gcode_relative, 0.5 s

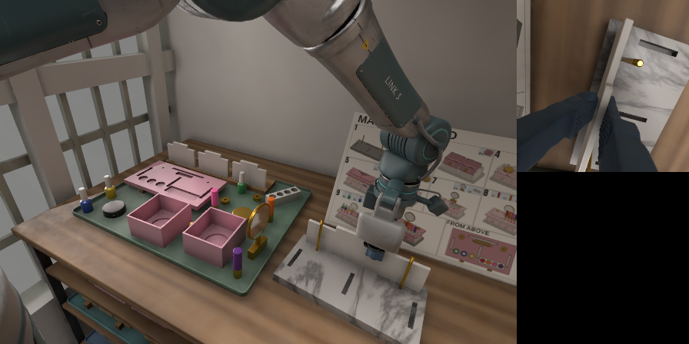R 609 -390 74, -1 0 -100, -100 4 1, 9. Base. Camera 120 -395 483, 75 44 -49, 52 -85 4

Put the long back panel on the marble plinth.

G91 G1 X-1.0 Y0.3 Z7.0 A0.0 B0.0 C0.0 S20.2
